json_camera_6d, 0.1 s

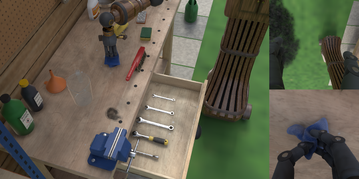R -129 -207 1600, 5 63 78, 4 78 -63, 3, tips 0 -11 144, 23 1 146, 0 10 147, -23 5 146. L 901 -136 1200, 5 62 78, -95 -22 23, 126, tips 0 76 145, 23 -74 147, 0 -74 147, -23 -74 147. Camera 1350, -5 -62 -78
{"right": {"position": [-0.129, -0.207, 1.600], "rotation": [0.998, -0.065, -0.015, 0.041, 0.776, -0.629], "gripper": 0.003, "thumb": [0.000, -0.011, 0.144], "index": [0.023, 0.001, 0.146], "middle": [0.000, 0.010, 0.147], "ring": [-0.023, 0.005, 0.146]}, "left": {"position": [0.901, -0.136, 1.200], "rotation": [-0.316, 0.752, -0.578, -0.947, -0.220, 0.232], "gripper": 0.126, "thumb": [0.000, 0.076, 0.145], "index": [0.023, -0.074, 0.147], "middle": [0.000, -0.074, 0.147], "ring": [-0.023, -0.074, 0.147]}}

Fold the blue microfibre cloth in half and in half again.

{"right": {"position": [-0.130, -0.221, 1.621], "rotation": [0.998, -0.059, -0.019, 0.034, 0.777, -0.629], "gripper": 0.000, "thumb": [0.000, -0.005, 0.142], "index": [0.023, -0.002, 0.145], "middle": [0.000, 0.006, 0.145], "ring": [-0.023, 0.005, 0.145]}, "left": {"position": [0.901, -0.136, 1.200], "rotation": [-0.316, 0.752, -0.579, -0.947, -0.220, 0.232], "gripper": 0.126, "thumb": [0.000, 0.076, 0.145], "index": [0.023, -0.074, 0.147], "middle": [0.000, -0.074, 0.147], "ring": [-0.023, -0.074, 0.147]}}
